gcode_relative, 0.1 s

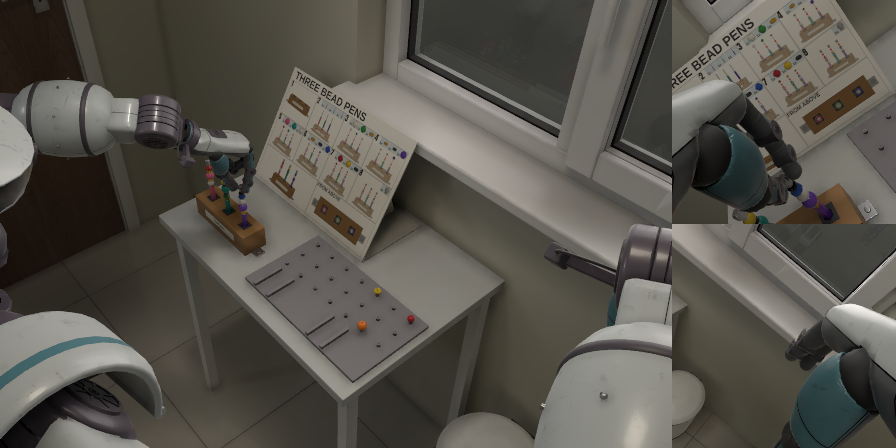R 594 -582 1175, -1 0 -100, 100 0 -1, 119, tips 21 -14 152, 30 130 154, 6 130 155. L 741 262 893, 12 -2 -99, -96 24 -12, 0, tips 10 -51 153, 33 -66 154, 9 -55 88. Base. Camera -16 -640 1823, 57 47 -67, 64 -77 0

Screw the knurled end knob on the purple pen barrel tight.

T2 M100 (thumb) 0.8 1.6 0.1
T2 M100 (index) -1.1 -1.8 0.0
